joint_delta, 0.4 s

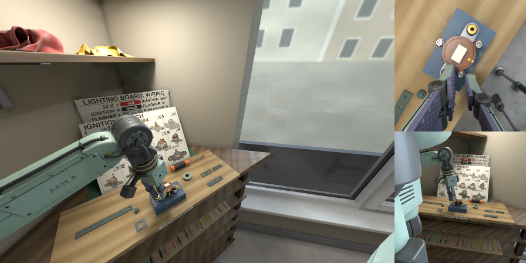R joints -59 100 58 131 -116 -97 -25, 550 -76 103, 10 -14 -99, -81 -59 1, 13. Torso joints 586. Base. Camera 236 -44 484, 77 -43 -47, -48 -87 0

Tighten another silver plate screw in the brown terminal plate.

R479607522525493564121500 B500500500
